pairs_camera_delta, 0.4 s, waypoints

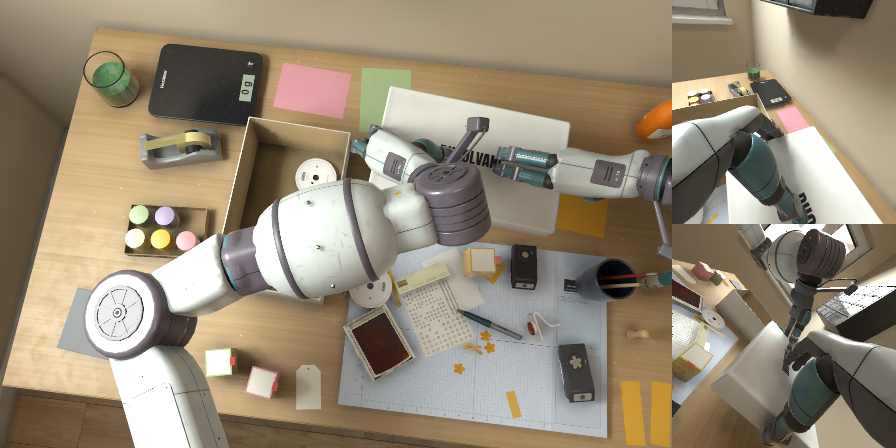R 331 -85 887, -25 -16 96, -94 -19 -28, 106, tips 21 -6 153, 30 121 154, 6 120 154. L 126 -131 897, 36 -24 90, 91 29 -29, 119, tips 22 11 153, 30 -128 154, 6 -128 155. Camera 1026, 0 -25 -97

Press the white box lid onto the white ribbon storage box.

R: position x=-70 y=+31 z=-39 rotation rx=+0.2 ry=+3.9 rz=+16.1 grip=-16 thumb thumb_x=+0 thumb_y=+7 thumb_z=+1 index index_x=+0 index_y=+1 index_z=+1 middle middle_x=+0 middle_y=-1 middle_z=+0 | L: position x=-40 y=-27 z=-24 rotation rx=-0.5 ry=+4.6 rz=+16.6 grip=-4 thumb thumb_x=+0 thumb_y=-1 thumb_z=+0 index index_x=+0 index_y=+4 index_z=+1 middle middle_x=+0 middle_y=+3 middle_z=+0
